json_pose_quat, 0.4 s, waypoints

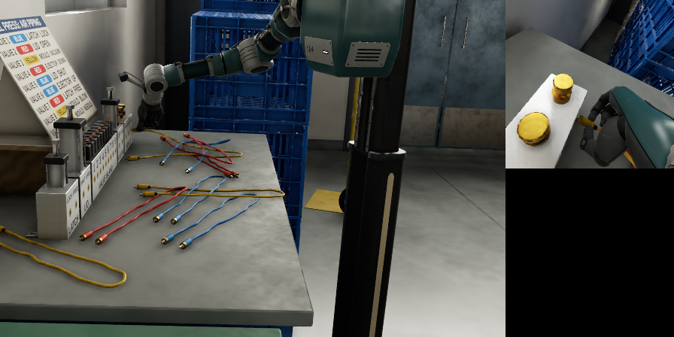R 386 -671 43, 28 0 -96, -35 -93 -10, 2, tips 17 35 107, 18 57 109, 7 46 63, -10 43 56, -22 42 51. Base. Camera 758 1225 492, -37 -89 -28, -93 37 5
{"arm": {"position": [0.386, -0.671, 0.043], "rotation": [0.027, -0.973, 0.183, -0.140], "gripper": 0.002, "thumb": [0.017, 0.035, 0.107], "index": [0.018, 0.057, 0.109], "middle": [0.007, 0.046, 0.063], "ring": [-0.010, 0.043, 0.056], "little": [-0.022, 0.042, 0.051]}, "base": [0.000, 0.000, 0.000]}

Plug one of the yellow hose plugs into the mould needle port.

{"arm": {"position": [0.398, -0.673, 0.045], "rotation": [0.027, -0.973, 0.181, -0.142], "gripper": 0.000, "thumb": [0.021, 0.062, 0.087], "index": [0.025, 0.031, 0.085], "middle": [0.007, 0.045, 0.063], "ring": [-0.011, 0.044, 0.055], "little": [-0.022, 0.041, 0.051]}, "base": [-0.001, 0.000, 0.000]}
